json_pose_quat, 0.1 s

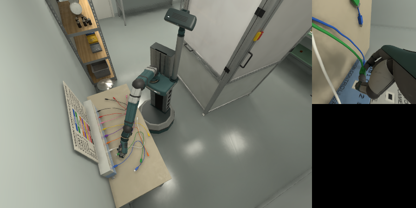R 804 206 69, 67 -35 -65, 46 89 0, 4, tips 17 33 107, 18 59 109, 6 45 63. Base. Camera 855 617 1283, -44 -32 -84, -60 80 1
{"arm": {"position": [0.804, 0.206, 0.069], "rotation": [0.406, 0.216, 0.882, -0.100], "gripper": 0.004, "thumb": [0.017, 0.033, 0.107], "index": [0.018, 0.059, 0.109], "middle": [0.006, 0.045, 0.063]}, "base": [0.000, 0.000, 0.000]}

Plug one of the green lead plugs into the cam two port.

{"arm": {"position": [0.819, 0.200, 0.056], "rotation": [0.407, 0.221, 0.880, -0.104], "gripper": 0.000, "thumb": [0.019, 0.045, 0.101], "index": [0.022, 0.045, 0.099]}}
